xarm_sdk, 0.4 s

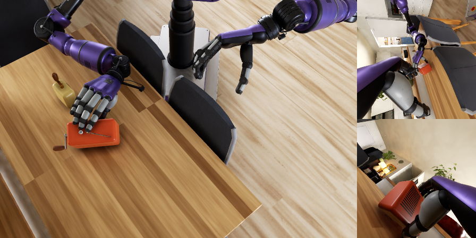R 941 -290 103, 83 -33 -46, 51 7 86, 155, tips 27 -10 218, 37 171 220, 7 172 220, -22 172 213, -49 173 184. L 816 228 337, 75 -25 -61, 32 95 1, 138, tips 26 1 218, 37 -163 219, 7 -164 219, -22 -164 212, -48 -167 187. Camera 1614 157 1330, -52 -6 -85, -12 99 0
right.set_servo_cartesian([940.6, -289.5, 103.4, 118.1, 13.0, 75.3])
right.set_gripper_position(786)
right.move_thumb(26.6, -10.0, 217.5)
right.move_index(36.8, 171.3, 219.8)
right.move_middle(7.2, 171.7, 219.6)
right.move_ring(-22.0, 172.1, 212.8)
right.move_little(-49.1, 173.0, 184.2)
left.set_servo_cartesian([816.3, 227.6, 337.5, 179.0, 52.4, 160.3])
left.set_gripper_position(698)
left.move_thumb(26.3, 0.5, 217.6)
left.move_index(36.6, -163.3, 219.0)
left.move_middle(6.6, -163.9, 219.1)
left.move_ring(-21.9, -164.4, 212.3)
left.move_little(-48.2, -166.8, 187.0)

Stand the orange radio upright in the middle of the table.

right.set_servo_cartesian([931.3, -291.8, 104.1, 118.2, 13.2, 75.3])
right.set_gripper_position(763)
right.move_thumb(26.6, -5.0, 218.5)
right.move_index(36.9, 171.2, 219.8)
right.move_middle(7.3, 172.0, 219.6)
right.move_ring(-22.0, 172.2, 212.7)
right.move_little(-49.1, 173.2, 184.4)
left.set_servo_cartesian([816.2, 227.8, 337.7, 179.0, 52.4, 160.3])
left.move_thumb(26.6, -0.1, 217.6)
left.move_index(36.6, -163.5, 219.0)
left.move_middle(6.6, -164.0, 219.2)
left.move_ring(-21.8, -164.5, 212.3)
left.move_little(-48.2, -167.1, 187.3)
